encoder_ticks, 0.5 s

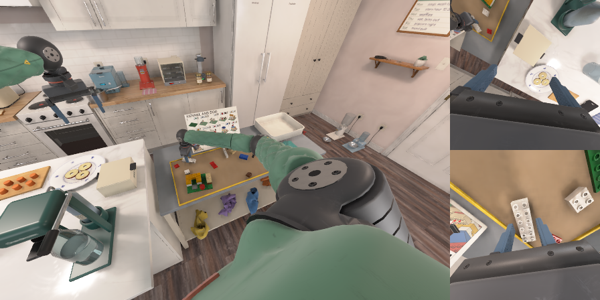R joints 46 42 -57 75 60 -81 -12, 852 -404 42, 0 0 -100, -61 79 0, 45. L joints 98 18 -89 76 -84 95 -121, 899 -36 533, 0 0 -100, 0 100 0, 110. Torso joints 863. Camera 127 -62 847, 52 -51 -69, -70 -71 1
2566,2530,1396,2900,2727,1124,1911,45,3159,2250,1036,2912,1090,3126,666,110,863

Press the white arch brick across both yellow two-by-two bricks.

2567,2526,1383,2887,2729,1141,1909,45,3160,2250,1036,2912,1090,3127,666,110,862
